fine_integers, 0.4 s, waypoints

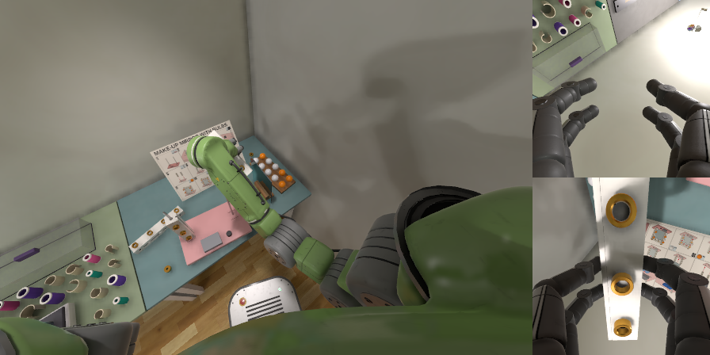R 584 -8 1154, 64 -18 -75, -29 84 -45, 36, tips 19 -25 146, 18 27 146, -18 27 146, -18 -26 146. L 270 805 1315, 40 60 -69, -8 78 63, 56, tips 19 36 147, 18 -36 146, -18 -36 147, -18 35 147. Base. Camera 102 -16 1659, 55 -16 -82, -27 -96 0
58407,-753,115382,-5829,24009,-4624,3647,1911,-2519,14554,1842,2728,14607,-1842,2690,14607,-1843,-2566,14569,27002,80541,131459,859,25571,9273,5559,1851,3587,14667,1842,-3572,14641,-1842,-3562,14666,-1842,3542,14669,0,0,0

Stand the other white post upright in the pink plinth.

55606,888,116954,-12704,19342,-8472,2202,1904,1474,12356,1842,-2879,10712,-1842,-2893,10716,-1842,2750,11066,27031,80583,131430,860,25564,9275,5585,1851,3602,14707,1842,-3603,14645,-1842,-3592,14670,-1842,3571,14672,-2,-2,1
